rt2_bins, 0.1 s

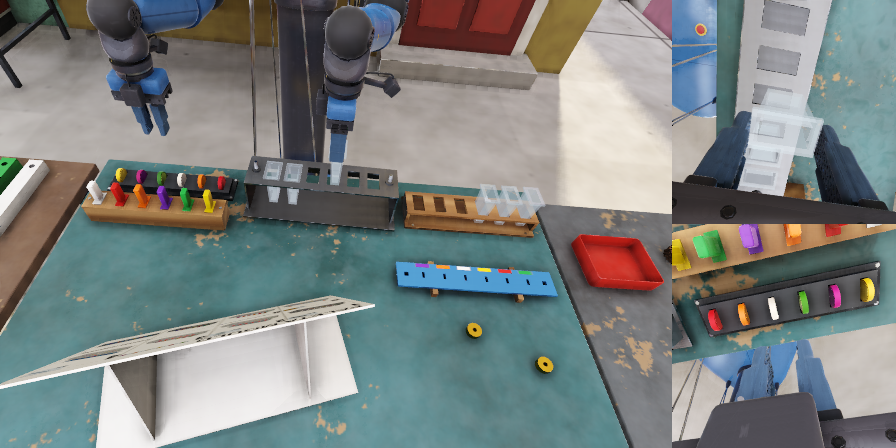R 401 -273 181, 0 0 -100, -2 -100 0, 24. L 440 111 204, 1 0 -100, 100 -3 1, 55. Base. Camera 1032 87 692, -62 4 -78, -3 100 8

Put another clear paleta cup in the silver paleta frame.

0 128 128 128 128 128 128 191 124 118 128 128 128 128 116 128 128 128
